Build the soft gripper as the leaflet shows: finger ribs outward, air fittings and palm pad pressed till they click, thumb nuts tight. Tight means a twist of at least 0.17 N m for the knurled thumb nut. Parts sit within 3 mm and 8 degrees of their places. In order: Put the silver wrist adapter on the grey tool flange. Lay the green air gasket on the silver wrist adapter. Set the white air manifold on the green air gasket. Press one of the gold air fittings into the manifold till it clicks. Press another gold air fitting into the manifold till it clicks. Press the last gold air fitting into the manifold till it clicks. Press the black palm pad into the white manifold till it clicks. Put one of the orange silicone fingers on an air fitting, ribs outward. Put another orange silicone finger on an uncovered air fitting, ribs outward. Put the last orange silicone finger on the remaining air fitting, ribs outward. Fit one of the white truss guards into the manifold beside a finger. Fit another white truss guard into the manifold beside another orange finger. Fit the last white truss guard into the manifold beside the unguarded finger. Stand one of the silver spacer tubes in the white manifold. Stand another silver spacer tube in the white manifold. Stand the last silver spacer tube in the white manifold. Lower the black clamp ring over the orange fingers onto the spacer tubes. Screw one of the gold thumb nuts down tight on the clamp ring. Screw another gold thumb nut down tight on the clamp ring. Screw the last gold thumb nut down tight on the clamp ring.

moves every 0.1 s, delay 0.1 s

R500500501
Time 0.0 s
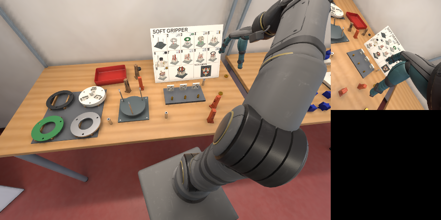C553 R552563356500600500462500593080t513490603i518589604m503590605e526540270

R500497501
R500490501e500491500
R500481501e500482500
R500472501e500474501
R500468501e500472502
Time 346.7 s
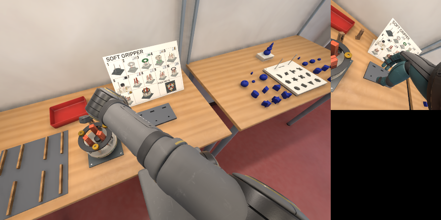C553 R457602325500600500491500600030t513518604i520561605m506561606e521545248

hold
hold
hold
hold
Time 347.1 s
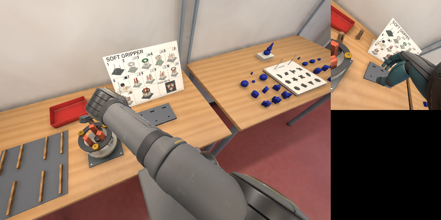C553 R457602325500600500491500600030t513518604i520561605m506561606e521545248

hold
hold
hold
hold
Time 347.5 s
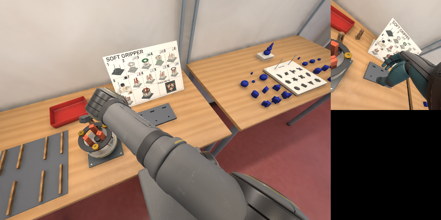C553 R457602325500600500491500600030t513518604i520561605m506561606e521545248

hold
hold
hold
hold
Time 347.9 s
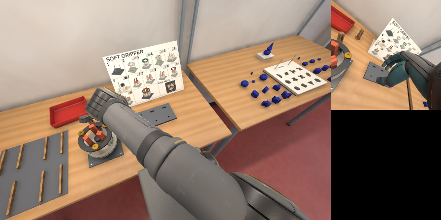C553 R457602325500600500491500600030t513518604i520561605m506561606e521545248

done
